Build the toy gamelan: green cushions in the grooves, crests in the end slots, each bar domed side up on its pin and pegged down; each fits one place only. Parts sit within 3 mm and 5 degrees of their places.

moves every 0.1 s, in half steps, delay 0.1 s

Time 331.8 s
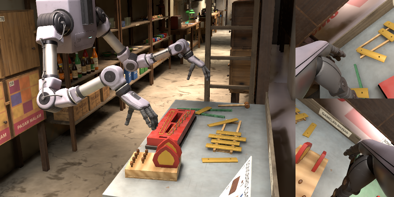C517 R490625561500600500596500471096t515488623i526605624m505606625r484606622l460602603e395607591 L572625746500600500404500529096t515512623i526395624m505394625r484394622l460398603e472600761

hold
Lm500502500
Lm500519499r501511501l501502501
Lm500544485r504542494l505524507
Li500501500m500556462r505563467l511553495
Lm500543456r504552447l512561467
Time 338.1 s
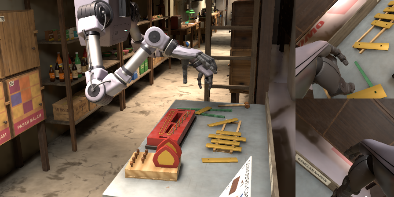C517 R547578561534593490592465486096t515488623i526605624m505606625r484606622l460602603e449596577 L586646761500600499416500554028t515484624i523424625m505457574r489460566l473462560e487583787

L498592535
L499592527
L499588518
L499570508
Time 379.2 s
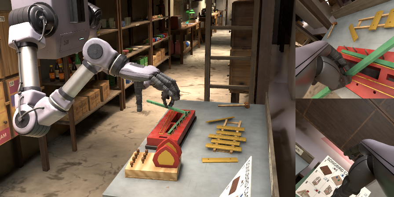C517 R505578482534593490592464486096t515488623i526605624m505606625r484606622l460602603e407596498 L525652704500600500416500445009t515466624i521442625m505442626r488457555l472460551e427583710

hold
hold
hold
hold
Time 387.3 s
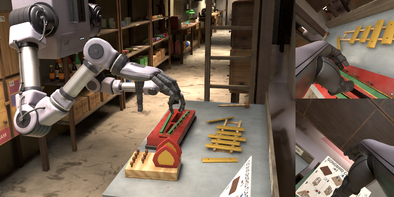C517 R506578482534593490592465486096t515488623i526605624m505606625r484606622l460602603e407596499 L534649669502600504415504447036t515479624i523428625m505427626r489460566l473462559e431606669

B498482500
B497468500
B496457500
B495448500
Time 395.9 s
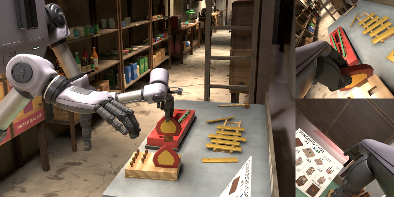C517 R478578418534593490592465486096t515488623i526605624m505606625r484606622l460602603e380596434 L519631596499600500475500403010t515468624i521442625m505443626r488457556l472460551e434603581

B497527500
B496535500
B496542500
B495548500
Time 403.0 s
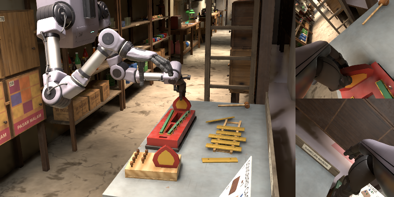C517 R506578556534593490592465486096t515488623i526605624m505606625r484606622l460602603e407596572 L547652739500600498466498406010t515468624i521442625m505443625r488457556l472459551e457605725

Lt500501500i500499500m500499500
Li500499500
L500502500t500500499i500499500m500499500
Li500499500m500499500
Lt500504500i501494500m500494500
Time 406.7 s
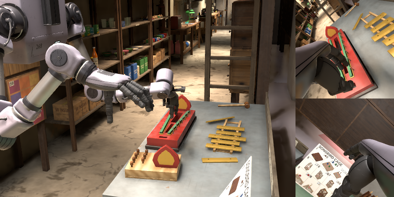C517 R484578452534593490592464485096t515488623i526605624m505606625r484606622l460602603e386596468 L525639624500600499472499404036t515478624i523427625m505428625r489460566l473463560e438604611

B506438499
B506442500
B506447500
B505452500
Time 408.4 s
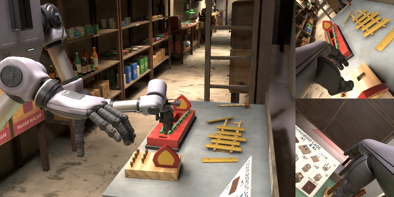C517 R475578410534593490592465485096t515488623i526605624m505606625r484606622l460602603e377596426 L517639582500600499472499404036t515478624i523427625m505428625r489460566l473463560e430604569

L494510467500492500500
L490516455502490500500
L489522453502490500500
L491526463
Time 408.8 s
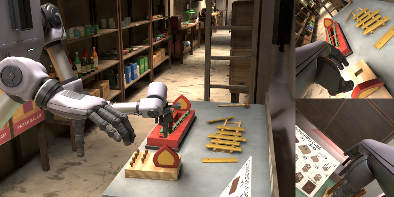C517 R475578410534593490592465485096t515488623i526605624m505606625r484606622l460602603e377596426 L515642575500600500477500403036t515478624i523427625m505428625r489460566l473463560e429603562

L496524478500496500500
L497514492
L500504498
hold
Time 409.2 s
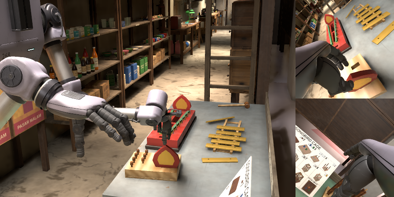C517 R475578410534593490592465485096t515488623i526605624m505606625r484606622l460602603e377596426 L514646570500600500480500402036t515478624i523427625m505428625r489460566l473463560e429603559

hold
L500510500
L500520500
L500528500
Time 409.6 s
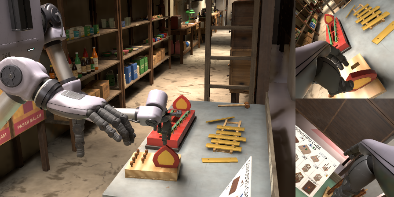C517 R476578410534593490592464485096t515488623i526605624m505606625r484606622l460602603e377596426 L514647570500600500480500402036t515478624i523427625m505428625r489460566l473463560e429603560

L500530500
L500532500
L500530500
L500524500
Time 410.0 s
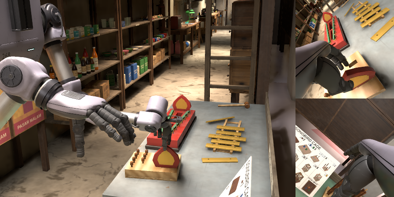C517 R475578410534593490592465485096t515488623i526605624m505606625r484606622l460602603e377596426 L515654570500600500480500402036t515478624i523427625m505428625r489460566l473463560e429603560

L500518500
L500510500
L500504500
hold
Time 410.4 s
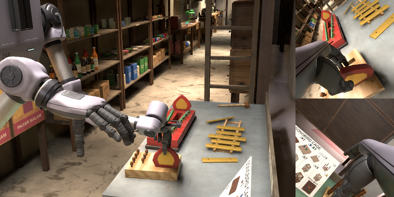C517 R475578410534593490592465485096t515488623i526605624m505606625r484606622l460602603e377596426 L515657570500600500480500402036t515478624i523427625m505428625r489460566l473463560e429603560

hold
Lt500497500i500502500m500503500
Lt500496500i500504500m500505500
Lt500496500
Lt500496500i500504500m500505500
Lt500497500i500504500m500505500
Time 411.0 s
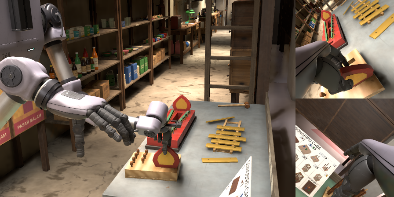C517 R475578410534593490592465485096t515488623i526605624m505606625r484606622l460602603e377596426 L515657570500600500480500402028t515475624i522431625m505432625r489460566l473463560e429603560

Lt500497500m500505500
Lt500497500i500504500m500505500
Lt500496500i500504500m500505500
Li500504500m500505500
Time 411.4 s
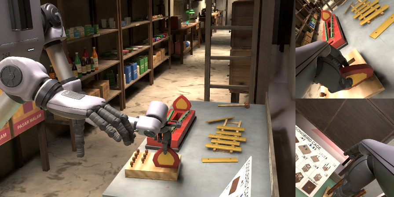C517 R475578410534593490592465485096t515488623i526605624m505606625r484606622l460602603e377596426 L515657570500600500480500402019t515471624i522435625m505438625r489460566l473463560e429603560

Lt500496500i500504500m500505500
Lt500501500i500504500m500501500
Li500504500m500500499
Li500504500
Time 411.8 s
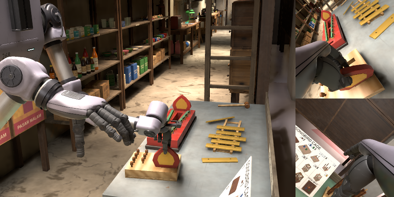C517 R475578410534593490592465485096t515488623i526605624m505606625r484606622l460602603e377596426 L515657570500600500480500402014t515470625i522440625m505441626r489460566l473463560e429603560

Li500504500
Lt500495499i500501499m500502499
Lt501487497i500504498m500505498r500500498l500500498
Lt502479494i499507497m500509497r500500497
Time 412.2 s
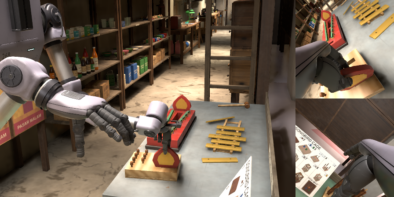C517 R475578410534593490592465485096t515488623i526605624m505606625r484606622l460602603e377596426 L515657570500600500480500402014t515471624i521442625m505441625r489460566l473463560e429603560

Lt502479493i499510496m500510496l500500497
Li499511496r500500497
Lm500511495r500500497l500500498
Ll500500498
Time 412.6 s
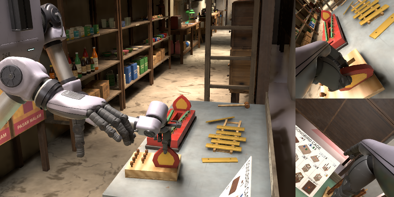C517 R475578410534593490592465485096t515488623i526605624m505606625r484606622l460602603e377596426 L515657570500600500480500402011t515468624i521442625m505442625r489460562l473463556e429603560

Lr500500497l500500498
hold
L500490500t502480493r500499497l500499498
L500472500
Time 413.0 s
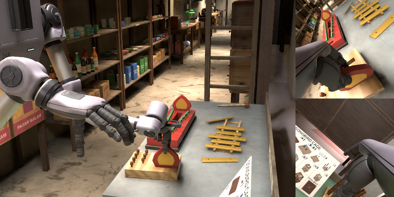C517 R475578410534593490592465485096t515488623i526605624m505606625r484606622l460602603e377596426 L514656570500600500480500402011t515468624i521442625m505442625r488460559l473462554e429603560

L500456500
L500450500r500499498l500499498
L501448518
L501450549500502500500
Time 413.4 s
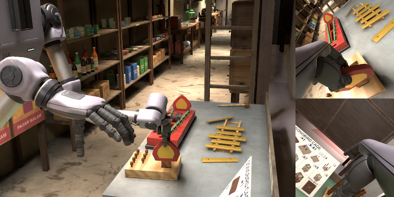C517 R475578409534593490592465485096t515488623i526605624m505606625r484606622l460602603e377596426 L514646571500600500480500402011t515468624i521442625m505442625r488458556l473461552e429603560

L501458581502504500500
L500470600502506502500r500499500l500499499
L501480608
L502486609500504500500
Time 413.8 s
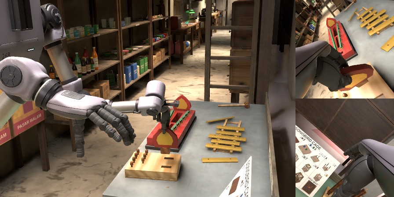C517 R475578410534593490592465485096t515488623i526605624m505606625r484606622l460602603e377596426 L514640588500600500477500403010t515468624i521442625m505442625r488458556l472460551e428605571

L501490608500506500500
L500492608500506502500
L502496609500506502500
L502498611
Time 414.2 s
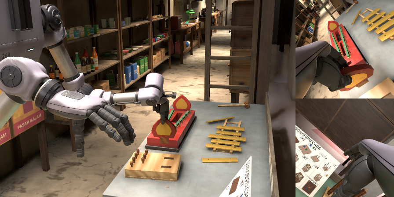C517 R475578410534593490592464485096t515488623i526605624m505606625r484606622l460602603e377596426 L514638613499600500473500404010t515468624i521442625m505442625r488457556l472460551e427602598

L500502608502504500500
L500506600502506500500
L500512579
L500516557500502500500
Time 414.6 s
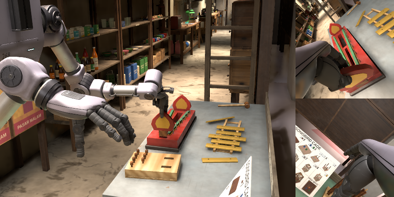C517 R475578410534593490592465485096t515488623i526605624m505606625r484606622l460602603e377596426 L514639632499600501469500405010t515468624i521442625m505442625r488457556l472460551e425597614

L500514533
L501506514
hold
hold
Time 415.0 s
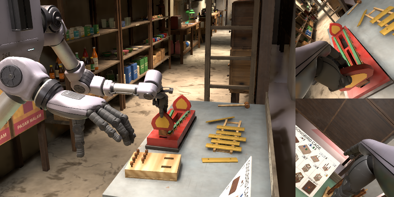C517 R475578410534593490592465485096t515488623i526605624m505606625r484606622l460602603e377596426 L514642638498600501469500405010t515468624i521442625m505442625r488457556l472460551e424594620

L500500500500502498500
L500502502498504498500
L501506504496506499500
L501506504496506499500
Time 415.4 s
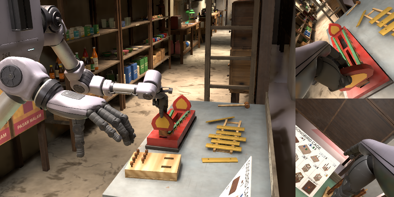C517 R475578410534593490592465485096t515488623i526605624m505606625r484606622l460602603e377596426 L514642638499600499467499406010t515468624i521442625m505442625r488457556l472460551e424593621

L500508502
L500508500
L500508500
L500510500
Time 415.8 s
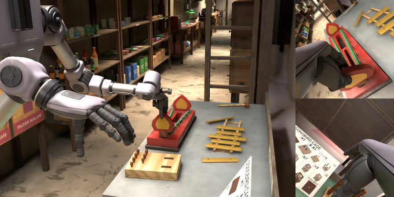C517 R475578410534593490592465485096t515488623i526605624m505606625r484606622l460602603e377596426 L514644639500600498465498406010t515468624i521442625m505442625r488457556l472460551e423593621

L500510500
L500510500
L500510500
L500512500
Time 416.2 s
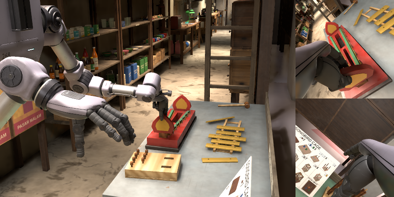C517 R475578410534593490592465485096t515488623i526605624m505606625r484606622l460602603e377596426 L514646639500600498465498406010t515468624i521442625m505442625r488457556l472460551e423594620

L500512500
L502510500
L502510500
L500510500
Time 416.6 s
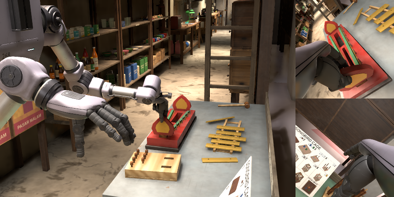C517 R475578410534593490592465485096t515488623i526605624m505606625r484606622l460602603e377596426 L514649639500600498465498406010t515468624i521442625m505442625r488457556l472460551e423595619

L500510500
L500510500
L500510500
hold
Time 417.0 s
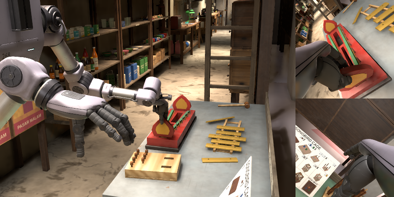C517 R475578410534593490592465485096t515488623i526605624m505606625r484606622l460602603e377596426 L514651638500600498465498406010t515468624i521442625m505442625r488457556l472460551e423596618

L500502500
hold
hold
L500500500t501485496i499508498m500509496
Lt500495499i500503499m500503499
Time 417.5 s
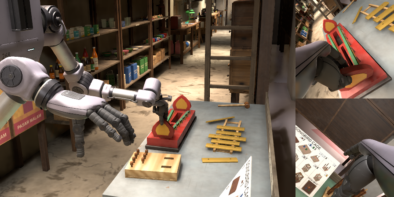C517 R475578410534593490592465485096t515488623i526605624m505606625r484606622l460602603e377596426 L514652638500600498465498406010t515468624i521442625m505442625r488457556l472460551e423596617

L500502500t500501500i500499500m500499500
hold
Li500499500m500499500
L500500500t500500499i500499500m500499500
Lt500502500i500497500m500497500
